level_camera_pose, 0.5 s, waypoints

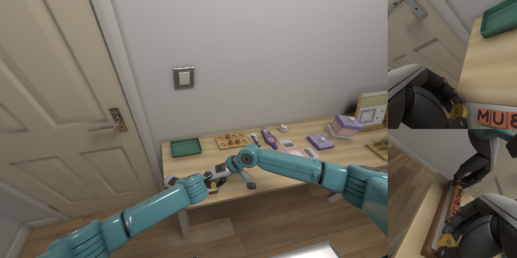R 86 625 298, 0 100 0, -100 0 5, 17, tips 15 31 124, 24 63 125, 6 64 125. L -76 625 268, 0 100 0, 82 0 -58, 17, tips 15 -32 123, 24 -65 125, 6 -63 124. Base. Head -11 44. Camera 668, 0 70 71, 100 0 0
R521656324500600500400500505017t500500500i500500500m500500500 L481656317500600500582500442017t500500500i500500500m500500500 B500500500 E500500

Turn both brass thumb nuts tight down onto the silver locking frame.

R521656324500600500426500567003t502517494i499492498m500491497 L481656317500600500527501404002t502485495i499509498m500506498
